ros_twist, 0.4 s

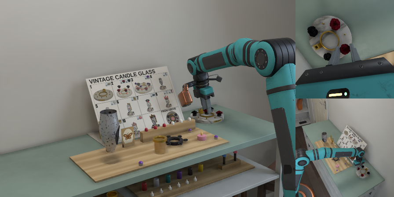R 812 -50 864, 0 -21 -98, -100 -1 0, 31. Camera -759 833 1424, 90 -34 -27, -36 -93 -4

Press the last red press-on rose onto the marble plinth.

twist: {linear: {x: 0.000, y: 0.003, z: -0.037}, angular: {x: 0.00, y: 0.00, z: 0.00}}
gripper: {position: 0.021}
